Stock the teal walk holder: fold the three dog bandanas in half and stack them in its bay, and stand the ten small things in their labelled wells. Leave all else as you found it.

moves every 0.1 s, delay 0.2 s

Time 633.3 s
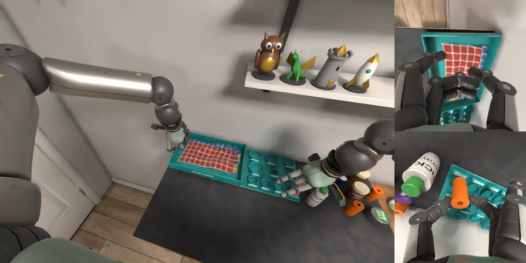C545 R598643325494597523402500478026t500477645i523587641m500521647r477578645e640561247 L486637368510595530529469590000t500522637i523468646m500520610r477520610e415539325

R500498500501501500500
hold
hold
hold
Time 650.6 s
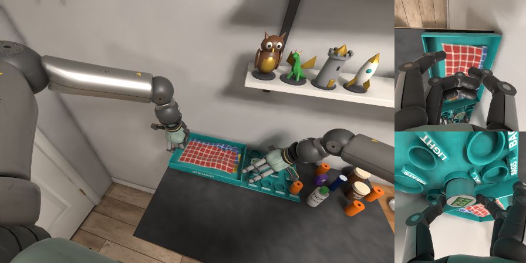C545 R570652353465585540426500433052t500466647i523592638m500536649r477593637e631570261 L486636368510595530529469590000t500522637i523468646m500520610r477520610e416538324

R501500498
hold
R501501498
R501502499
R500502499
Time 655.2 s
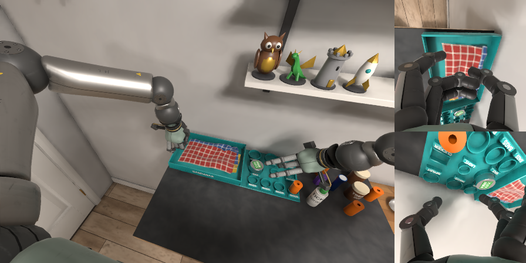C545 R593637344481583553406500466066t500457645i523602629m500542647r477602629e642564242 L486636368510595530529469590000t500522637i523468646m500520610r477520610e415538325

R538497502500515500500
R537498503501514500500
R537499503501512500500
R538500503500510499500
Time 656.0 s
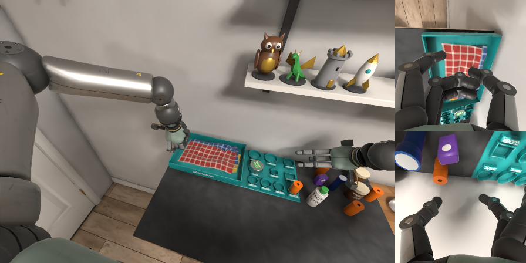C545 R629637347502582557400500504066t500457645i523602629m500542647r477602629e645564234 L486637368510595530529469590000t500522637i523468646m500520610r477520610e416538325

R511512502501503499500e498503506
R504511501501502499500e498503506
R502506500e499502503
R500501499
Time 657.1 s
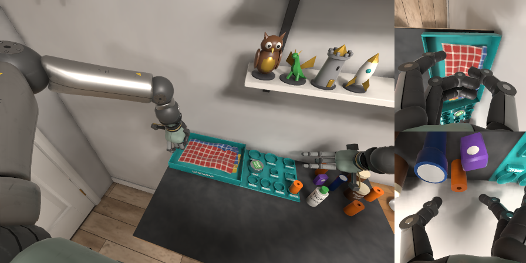C545 R637643349506582557400500510066t500457645i523602629m500542647r477602629e644566235 L486636368510595530529469590000t500522637i523468646m500520610r477520610e415538325

hold
R499501499t500503500m500497500
R500503499t500507500m500493500
R500505498t500510500m500490500
R500507497t500503499i500500501m500495499
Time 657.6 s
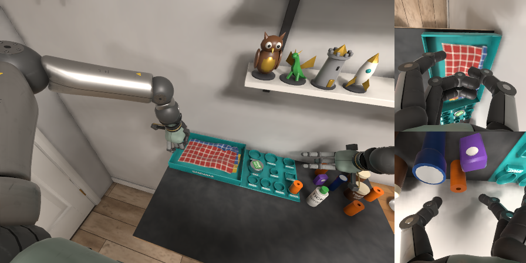C545 R637644349506582557400500510064t500458645i523602629m500540647r477602629e644566235 L486636368510595530529469590000t500522637i523468646m500520610r477520610e415538325

R500509497500500501500m500499500
R500510498t500502500m500498500
R499509499500500500500t500502500m500497500
R499508499t500507499i500498502m500490498r500497502
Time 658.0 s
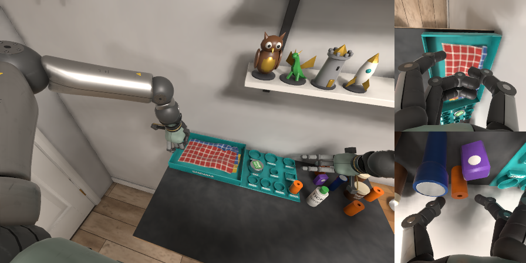C545 R638648348505582557400499510053t500463645i523603629m500534647r477602629e644567235 L486636368510595530529469590000t500522637i523468646m500520610r477520610e415538325

R500506499t500502500i500500499m500498500r500501500
R500503499t500503500m500497500
Rt500500501m500503501
Ri500504496
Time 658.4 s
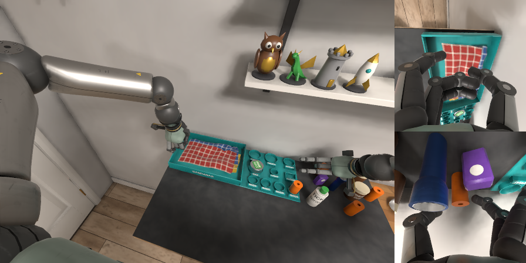C545 R638651348505582557400500510043t500467644i523601631m500528646r477601630e644569235 L486636368510595530529469590000t500522637i523468646m500520610r477520610e415538325

Ri500504496
Ri500504496
Rt500502500i500503497m500498500
Rt500506500m500494500
R499499499t500509500m500491500
Rt500511500m500489500
Rt500504499i500503497m500496499r500499501
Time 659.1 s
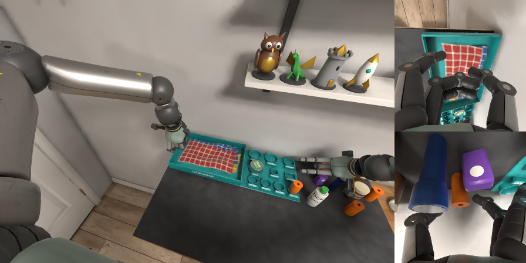C545 R638652348505582557400500510042t500469645i523599633m500529647r477603629e644569235 L486636368510595530529469590000t500522637i523468646m500520610r477520610e415538325

Rt500507498i500501499m500491497r500495504
Rt500509497i500498502m500487495r500494505
Ri500495504r500494505
Ri500495504r500494505
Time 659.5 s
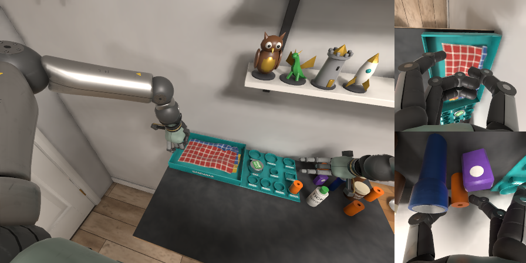C545 R638652348505582557400500510028t500475645i523598633m500522646r477602630e644569235 L486636368510595530529469590000t500522637i523468646m500520610r477520610e415538325

Ri500495504r500494505
Ri500496503r500493505
Ri500497502r500493504
Rr500493504
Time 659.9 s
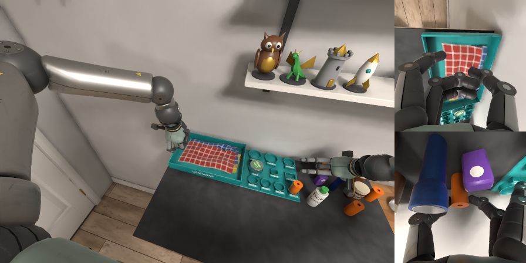C545 R638652348505582557400500510027t500476645i523593638m500521646r477594636e644569235 L486636368510595530529469590000t500522637i523468646m500520610r477520610e415538325

R499498499i500498501r500493504
R499492499i500498501r500493504
R499485499i500497502m500488497r500493504
R500478499i500496502
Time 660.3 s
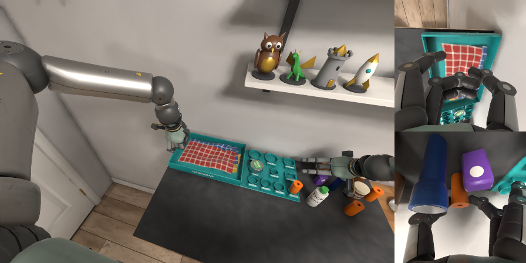C545 R638652348505582557400500510027t500476645i523589640m500521646r477586641e644569235 L486636368510595530529469590000t500522637i523468646m500520610r477520610e415538325

R499474499
R492472500500498500500
R484472500500496500500i500497501
R473476499500495500500i500496502
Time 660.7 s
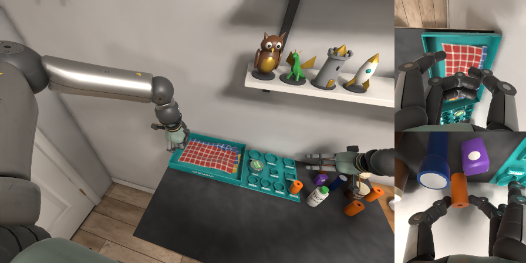C545 R638643348505582557400500510027t500476645i523585642m500521646r477580645e645566234 L486636368510595530529469590000t500522637i523468646m500520610r477520610e415538325

R465481499500495500500e498493508
R462488498500494500500i500496502e497495510
R463495497500494500500e497497510
R463499495500493500500
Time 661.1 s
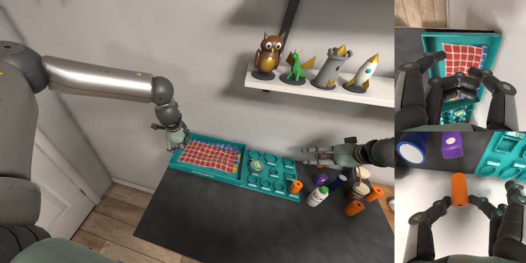C545 R627633348502582557400500503027t500476645i523581644m500521646r477579645e645563235 L486637368510595530529469590000t500522637i523468646m500520610r477520610e415538325

R464499494500493500500
R463501493500493500500
R462502492500492500500
R463502492500493500500
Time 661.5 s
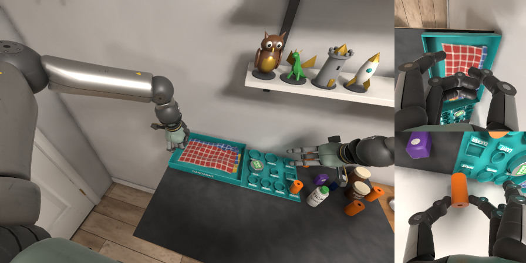C545 R611632346496582557400500493027t500476645i523579645m500521646r477579645e644562237 L486636368510595530529469590000t500522637i523468646m500520610r477520610e415538325

R463502492500493500500
R462502492500492500500
R463503492500492500500
R463505492500492501500
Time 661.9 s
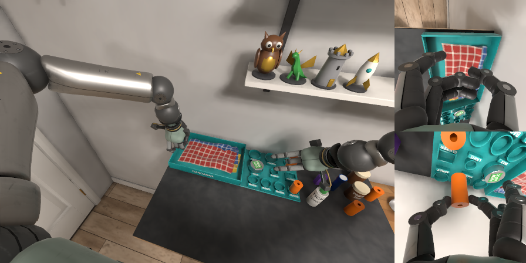C545 R595633343490582556402500482027t500476645i523579645m500521646r477579645e643563241 L486636368510595530529469590000t500522637i523468646m500520610r477520610e416538325

R462507492500492501500e493503515
R465508493500492500500
R467509494500493500500
R471512494500493500500
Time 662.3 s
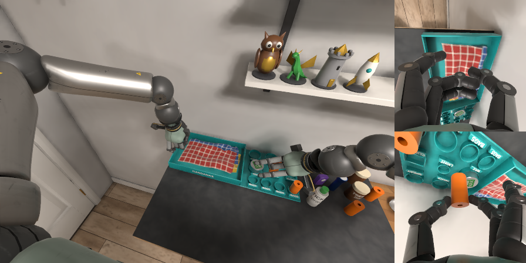C545 R578636340483582555404500470027t500476645i523579645m500521646r477579645e640565246 L486636368510595530529469590000t500522637i523468646m500520610r477520610e416538325

R479513496500494500500
R486513497500496500500
R492511498
R496506498
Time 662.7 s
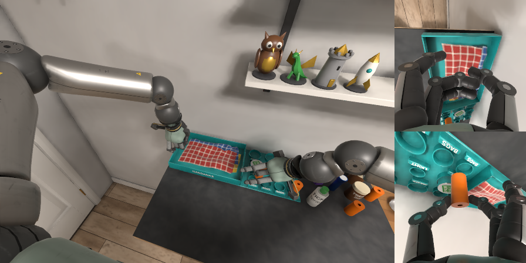C545 R566641338478582552408500461027t500476645i523579645m500521646r477579645e638569252 L487636368510595530529469590000t500522637i523468646m500520610r477520610e416538325

hold
hold
R500499499
hold
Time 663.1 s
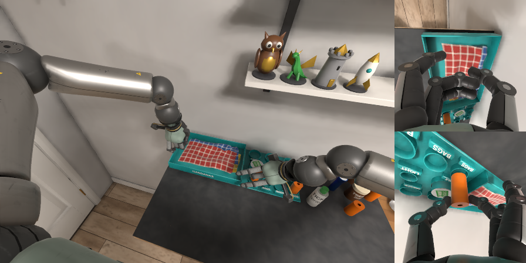C545 R563644338477582552409500459027t500476645i523579645m500521646r477579645e637570253 L486636368510595530529469590000t500522637i523468646m500520610r477520610e416538325

hold
hold
R501500499
hold
R500499499
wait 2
R499500499
R498501499
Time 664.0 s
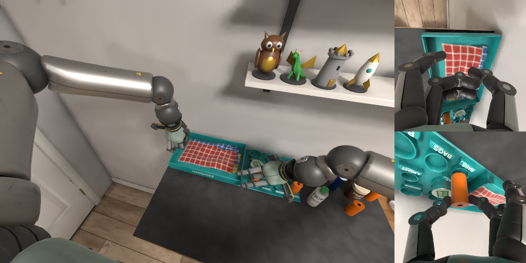C545 R564645338477582552409500459027t500476645i523579645m500521646r477579645e637571252 L486636368510595530529469590000t500522637i523468646m500520610r477520610e416538325

R498502499
R498503499
R499504499
R499504498
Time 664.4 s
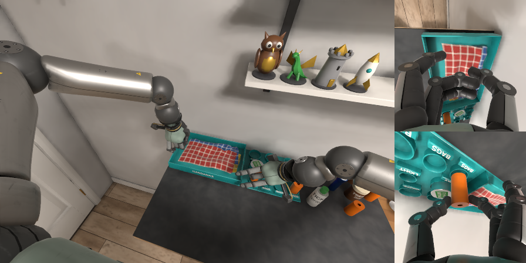C545 R563645338477582552409500459027t500476645i523579645m500521646r477579645e636571253 L486636368510595530529469590000t500522637i523468646m500520610r477520610e416538325

R499503498
R500503499
R500504499
R500504499
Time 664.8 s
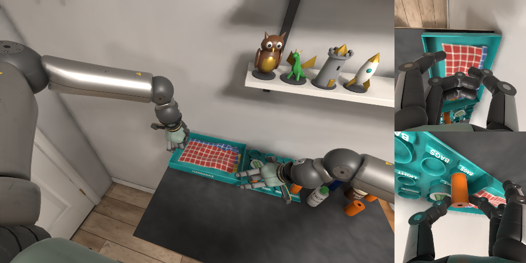C545 R563647338477582552409500459027t500476645i523579645m500521646r477579645e636572253 L486636368510595530529469590000t500522637i523468646m500520610r477520610e416538325

R500503499
R500502499
R500501499
R500501499
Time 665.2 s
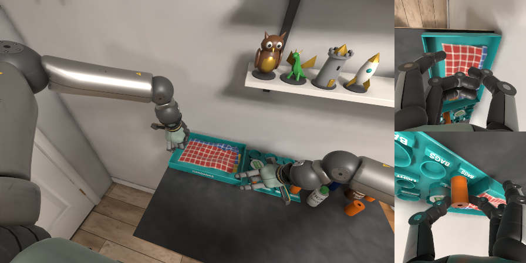C545 R563649338477582552409500459027t500476645i523579645m500521646r477579645e636573253 L486636368510595530529469590000t500522637i523468646m500520610r477520610e416538325

R499501499
R499501499
R500501499
R500501498
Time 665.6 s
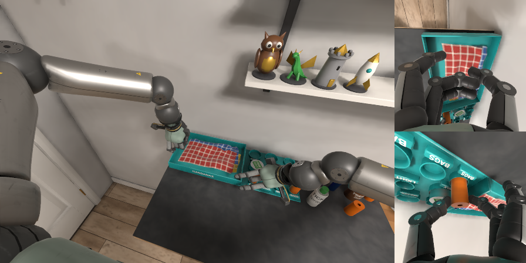C545 R563650338477582552409500459027t500476645i523579645m500521646r477579645e636574253 L486636368510595530529469590000t500522637i523468646m500520610r477520610e416538325

R500501498
hold
R500499499
hold
hold
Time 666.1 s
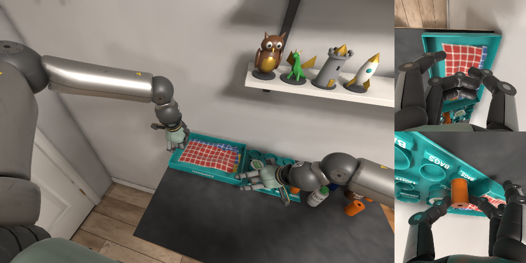C545 R563651338477582552409500459027t500476645i523579645m500521646r477579645e636574253 L487636368510595530529469590000t500522637i523468646m500520610r477520610e416538325

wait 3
Rt500506498m500491497
Rt500502499m500497499
Rt500499500m500501500
hold
Rt500499500m500501500
Rt500499500m500501500
Rt500496500m500503500
Rt500493500i500509495m500506500r500509495
Rt500495500i500514492m500506500r500514492
Ri500519488r500517489
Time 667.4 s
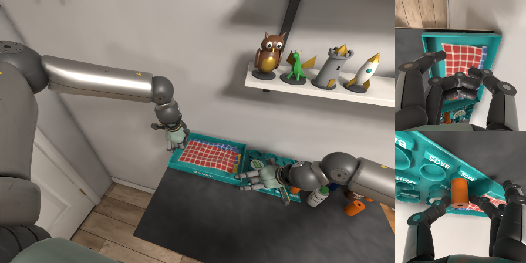C545 R563650338477582552409500459033t500473645i523579645m500524646r477579645e636574253 L487636368510595530529469590000t500522637i523468646m500520610r477520610e416538325

Ri500514490r500514490
Ri500511492r500510492
Rr500507494
Ri500504497
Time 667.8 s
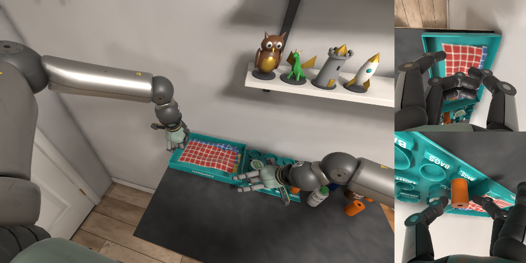C545 R563650338477582552409500459042t500469645i523597634m500529647r477597634e636574253 L486636368510595530529469590000t500522637i523468646m500520610r477520610e416538325

hold
hold
R500491499501499500500t500498500m500502500
R500483498
R501478497499500500500
